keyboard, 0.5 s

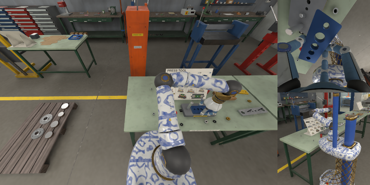R 451 582 309, 0 100 -1, 0 -1 -100, 36, tips 0 -58 146, 7 8 143, -6 8 143. Base. Head 0 50. Camera 1603, 0 76 65, 100 0 0

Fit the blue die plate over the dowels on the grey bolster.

> d69 f15 w75 x15
